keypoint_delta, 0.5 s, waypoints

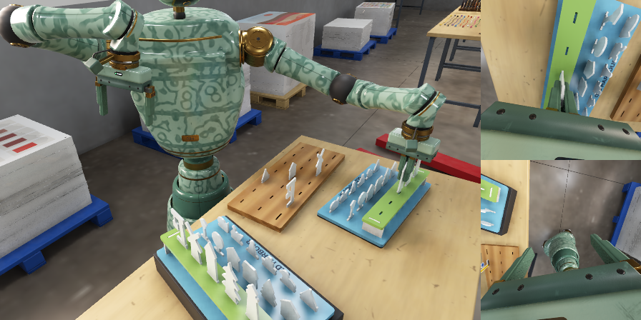R -286 315 748, -16 99 -3, -96 -15 25, 110. L 426 513 748, 0 100 1, -72 -1 69, 3. Base. Camera 627, -2 52 86, 100 3 0

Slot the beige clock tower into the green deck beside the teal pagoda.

R500500500 L499509499506501496499501502 B500500500
